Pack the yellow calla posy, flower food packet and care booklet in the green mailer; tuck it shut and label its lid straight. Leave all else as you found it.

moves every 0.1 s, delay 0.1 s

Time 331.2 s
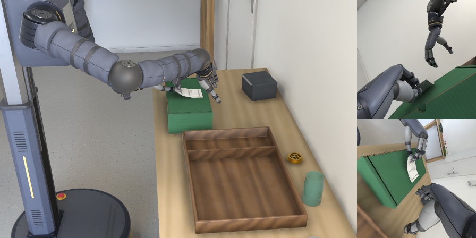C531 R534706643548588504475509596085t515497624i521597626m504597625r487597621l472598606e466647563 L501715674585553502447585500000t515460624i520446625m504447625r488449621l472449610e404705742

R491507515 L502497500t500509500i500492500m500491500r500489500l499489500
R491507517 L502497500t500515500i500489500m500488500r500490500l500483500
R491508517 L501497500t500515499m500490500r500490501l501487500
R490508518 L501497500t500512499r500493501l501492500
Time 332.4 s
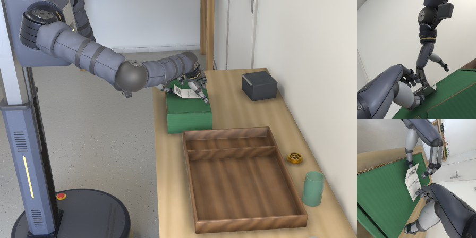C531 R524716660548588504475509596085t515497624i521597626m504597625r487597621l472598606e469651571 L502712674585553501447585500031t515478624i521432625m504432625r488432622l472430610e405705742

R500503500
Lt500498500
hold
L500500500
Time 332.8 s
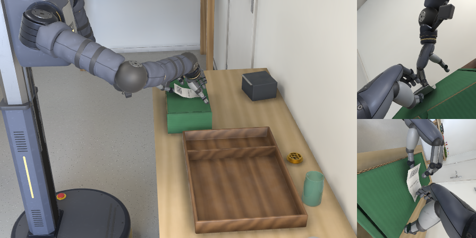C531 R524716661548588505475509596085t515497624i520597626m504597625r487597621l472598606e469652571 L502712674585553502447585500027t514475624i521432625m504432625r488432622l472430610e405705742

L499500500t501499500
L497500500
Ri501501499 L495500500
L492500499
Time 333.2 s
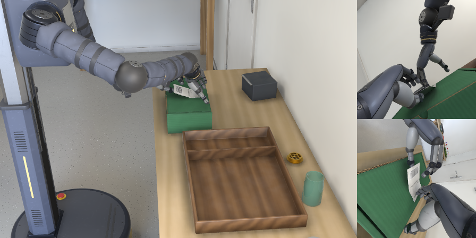C531 R524716661548588505475508596085t515497624i520597626m504597625r487597621l472598606e469652571 L501712674585553502447585500027t515474624i521432625m504432625r488432622l472430610e405705742

Ri501500500 L489500499t501500500
R500502499499501500500 L487500499
Ri501498501 L486500499
Ri501497501 L489500499
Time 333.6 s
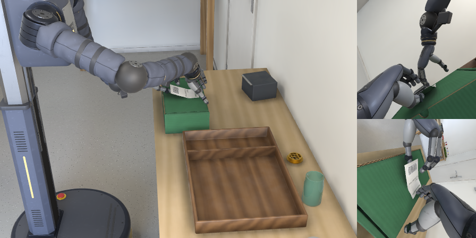C531 R524716661548588505475508597086t515497624i521599625m504597625r487597621l472598606e469652571 L497712674585552502448585500027t516474625i521432625m504432625r488432622l472430610e402705743

Ri501496501 L492500499
Lt499500500
hold
Ri500496500
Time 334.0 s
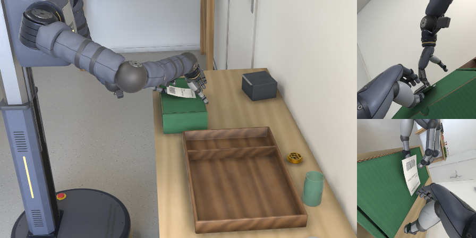C531 R524716661548588505475508597086t515497624i521599625m504597625r487597621l472598606e469652571 L494713674585553502447585500027t516474624i521432625m504432625r488432622l472430610e400705743

Ri500496501
Ri500496501 L500500500
hold
R501501499i501496500
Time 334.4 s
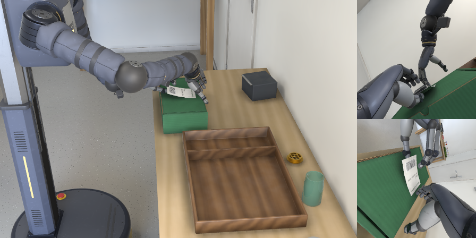C531 R524716661548588505475508597086t515497624i521597625m504597625r487597621l472598606e469652571 L494712674585553502447585500027t515474625i521432625m504432625r488432622l472430610e400705743

R501499499499499500500
R499497500
R495494500499498500500i500499501
R490493501i499502500
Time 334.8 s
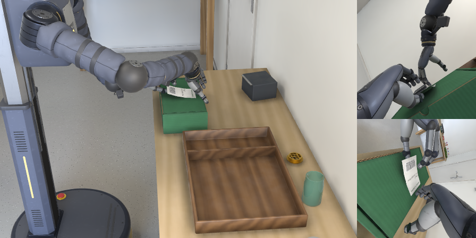C531 R524716661548588505474509596084t515497624i522594625m504597625r487597621l472598606e469652571 L494713674585553502447585500027t515474625i521432625m504432625r488432622l472430610e400705743

R487495500i499503500
R487500499e498497494
R491505499e498498495
R495508498
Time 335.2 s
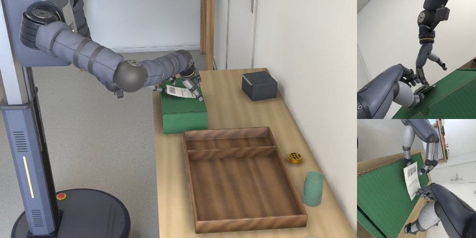C531 R519715661548588505473510596085t515497624i521597626m504597625r487597621l472598606e468650569 L494712674585553502447585500027t515474625i521432625m504432625r488432622l472430610e400705743

R497509497
R498507497
R499507498
R500506498i502499500
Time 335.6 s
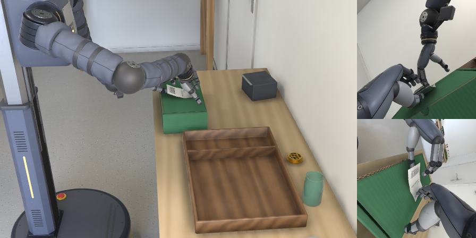C531 R518717660548588505473509596086t515497624i519598625m504597625r487597621l472598606e468651568 L494712674585553502447585500027t515474625i521432625m504432625r488432622l472430610e400705743

hold
Ri503498500 L499501500
Ri504497501 L497500499
L495500499
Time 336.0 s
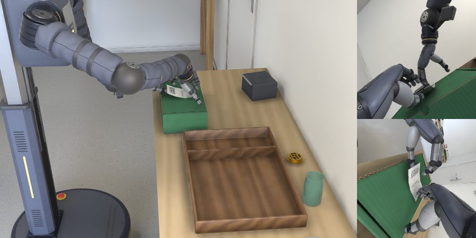C531 R518717660548588506473508596086t515497624i519598624m504597625r487597621l472598606e467651567 L494713673585553502447585500027t515474625i521432625m504432625r488432622l472430610e400705743

L493500499
Ri505496501 L491501500
L490501500
L491501499
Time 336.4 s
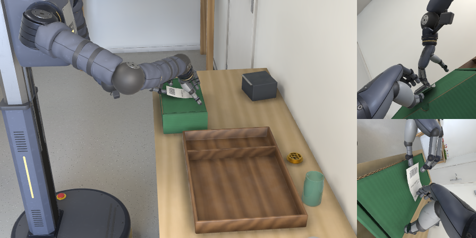C531 R518717660548588506473508596086t515497624i520598625m504597625r487597621l472598606e467651567 L490713673585553502447585500027t515474625i521432625m504432625r488432622l472430610e398705744

Ri505496501 L494501499
Ri505496501 L497500499
hold
Ri505495501 L500500500
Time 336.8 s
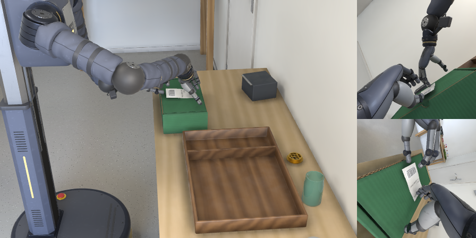C531 R518717660548587506474507596086t515497624i520598625m504597625r487597621l472598606e467651567 L488713673585553502447585500027t515474625i521432625m504432625r488432622l472430610e396705744

L500500500
hold
hold
R498504499 L498497503
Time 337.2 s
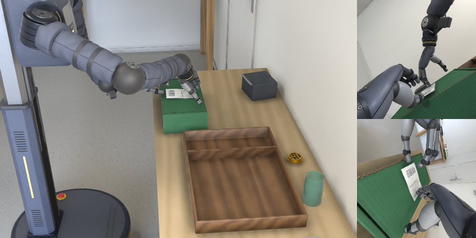C531 R518717660548587506474507596086t515497624i521598625m504597625r487597621l472598606e467651567 L488713673585553502447585500027t515474625i521432625m504432625r488432622l472430610e396705744

R497500499i504494502 L495493507
R493496500 L493489516500500501500e496492519
R488493501498499500500 L492486524500501502500
R483494501i500499500 L494485533500501504500
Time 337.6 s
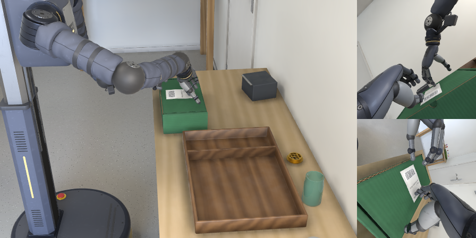C531 R517716660548588506473508596084t515497624i524593627m504597625r487597621l472598606e467651567 L486710676585553501447585500027t515474625i521432625m504432625r488432622l472430610e394703748

R480498500i497504499 L497485539500501506500
R483504499 L500486542500502508500
R490508499i497504499 L502487543500502508500e500468545
R496508499 L503487543500502508500e503462545
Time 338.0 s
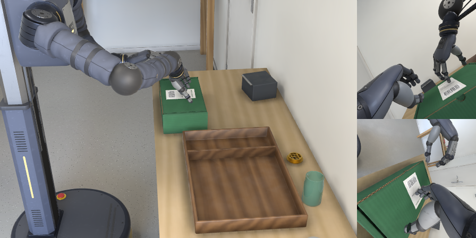C531 R509715660548588505473509596084t515497624i522595626m504597625r487597621l472598606e466650564 L484704692580560499440580501027t515474625i521432625m504432625r488432622l472430610e392694764

R498505500 L503487544500502508500e503456543
L502488543500501508500e502452541
R500503500 L502489539500501508500
R500502500i502501499 L502491531500501506500
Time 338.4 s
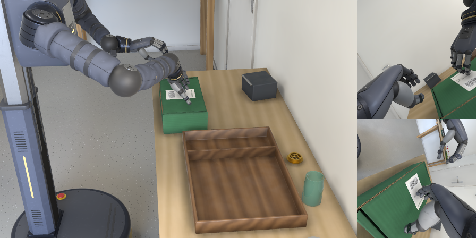C531 R508717660548588505473509596085t515497624i520596626m504597625r487597621l472598606e465651564 L485699712571570497430571503027t515474625i521432625m504432625r488432622l472430610e393676783

R500500500i502502499 L501493521500501504500
R498497500 L500497511
R494493499i502502500
R488492499i500500501 L500500500
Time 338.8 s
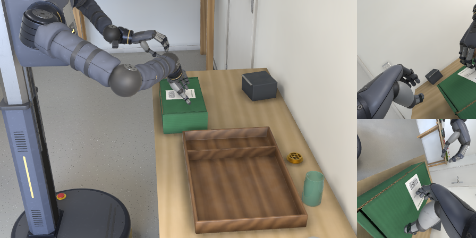C531 R507716660548588505473509596085t515497624i521597625m504597625r487597621l472598606e465651564 L485696720567574496426567504027t515474625i521432625m504432625r488432622l472430610e393661791

R482494499
R481500498
R484506498
R491509499
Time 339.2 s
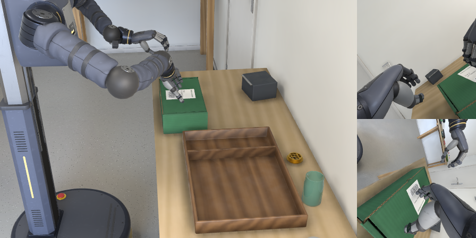C531 R501714659548588505473509596085t515497624i521597626m504597625r487597621l472598606e464651561 L485696720567574496426568504027t515474625i521432625m504432625r488432622l472430610e393661791

R497508500
R499505500
R499503500
R500502500
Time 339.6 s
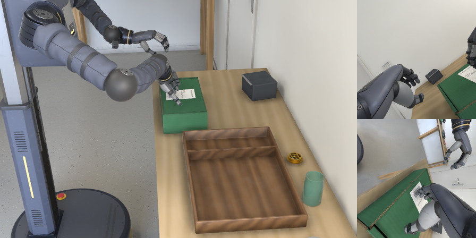C531 R499717659548588505473509596085t515497624i520597626m504597625r487597621l472598606e463653560 L485696720567574496426568504027t515474625i521432625m504432625r488432622l472430610e393661791

R500500500i501500499
R501495499
R501489498
R502482494e501485493
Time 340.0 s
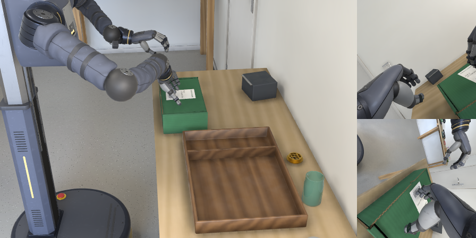C531 R498717659547588505473509596085t515497624i521596625m504597625r487597621l472598606e463653560 L485696720567574496426568504027t515474625i521432625m504432625r488432622l472430610e393661791

R502478487
R503476477
R502477469
R503478463
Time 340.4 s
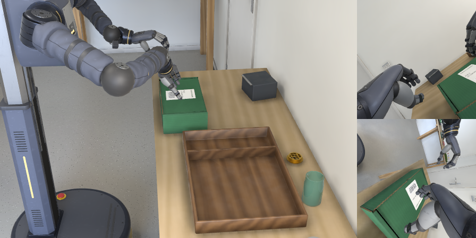C531 R500707652548588505473509596085t515497624i521596625m504597625r487597621l472598606e461646555 L485696720567574496426568504027t515474625i521432625m504432625r488432622l472430610e393661791

R503479461
R502480462
R502483465
R502487474
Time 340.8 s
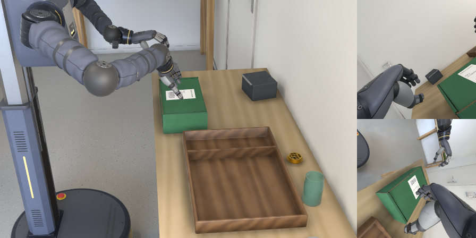C531 R500699637548588505473509596085t515497624i521596625m504597625r487597621l472598606e452639543 L485696720567574496426568504027t515474625i521432625m504432625r488432622l472430610e393661791

R502491483
R501496492
hold
hold
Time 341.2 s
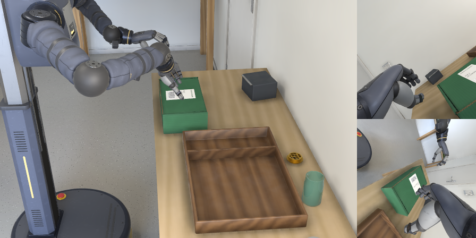C531 R501695629548588505473509596085t515497624i521596625m504597625r487597621l472598606e446637538 L485696720567574496426568504027t515474625i521432625m504432625r488432622l472430610e393661791

hold
hold
hold
hold
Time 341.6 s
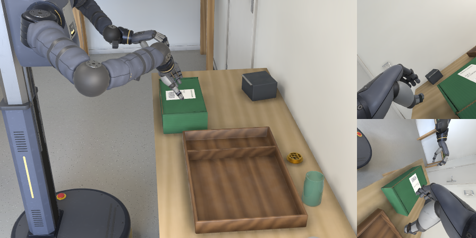C531 R501695629548588505473509596085t515497624i521596625m504597625r487597621l472598606e447637538 L485696720567574496426568504027t515474625i521432625m504432625r488432622l472430610e393661791

hold
hold
hold
hold
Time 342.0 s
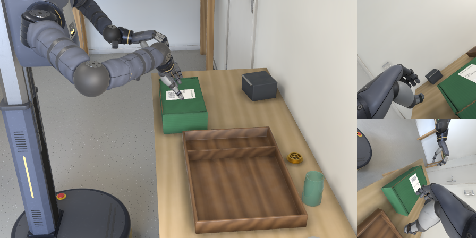C531 R501695629548588505473509596085t515497624i521596625m504597625r487597621l472598606e447637538 L485696720567574496426568504027t515474625i521432625m504432625r488432622l472430610e393661791

done
